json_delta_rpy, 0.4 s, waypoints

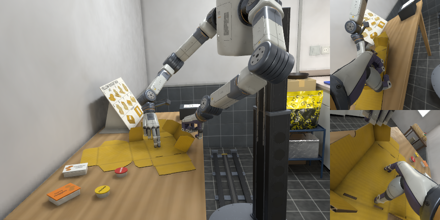R 475 -34 815, 1 1 -100, 2 100 1, 94, tips 15 -8 124, 24 101 126, 7 101 124, -10 41 65, -21 40 59. L 320 89 859, 8 -20 -98, -37 90 -21, 0, tips 17 -26 106, 20 -35 72, 6 -43 75, -10 -40 66, -21 -39 59. Base. Camera 633 1199 1275, -17 -96 -24, -98 19 -7

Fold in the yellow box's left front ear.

{"right": {"position": {"x": -1.4, "y": -4.2, "z": -11.9}, "rotation": {"roll": -0.8, "pitch": 0.6, "yaw": 0.2}, "grip": 0.96, "thumb": {"thumb_x": -0.8, "thumb_y": 1.2, "thumb_z": 0.2}, "index": {"index_x": 0.0, "index_y": 0.6, "index_z": -0.3}, "middle": {"middle_x": -0.1, "middle_y": -0.8, "middle_z": 1.2}, "ring": {"ring_x": 0.0, "ring_y": 0.0, "ring_z": -0.3}, "little": {"little_x": 0.3, "little_y": 0.0, "little_z": 0.0}}, "left": {"position": {"x": 42.8, "y": 1.9, "z": 5.4}, "rotation": {"roll": 0.0, "pitch": 0.4, "yaw": 0.6}, "thumb": {"thumb_x": -0.1, "thumb_y": -0.5, "thumb_z": 0.0}, "index": {"index_x": 0.0, "index_y": 0.0, "index_z": 0.7}, "middle": {"middle_x": 0.0, "middle_y": 0.0, "middle_z": 0.1}, "ring": {"ring_x": 0.0, "ring_y": 0.0, "ring_z": 0.1}, "little": {"little_x": 0.2, "little_y": 0.0, "little_z": 0.1}}, "base": {"forward": 0.0, "left": 0.2, "turn_left": 0.0}}
